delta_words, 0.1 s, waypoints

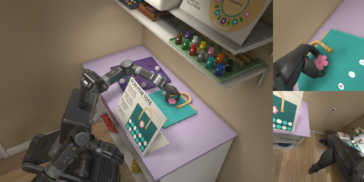R -156 1016 619, 0 100 0, 100 0 -6, 96, tips 15 -12 123, 21 106 124, 4 106 125, -13 107 122, -28 104 102. L 226 1217 1203, 2 100 1, -98 2 -18, 58, tips 15 -11 124, 23 -84 125, 6 -84 125, -10 -41 61, -21 -41 55. Base. Camera 2060, -2 68 73, 100 3 0

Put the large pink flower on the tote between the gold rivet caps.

R right 0 tipaway 0 L down 8 close 14t500496500i500501500m500501500r500501501l500500500 B500500500
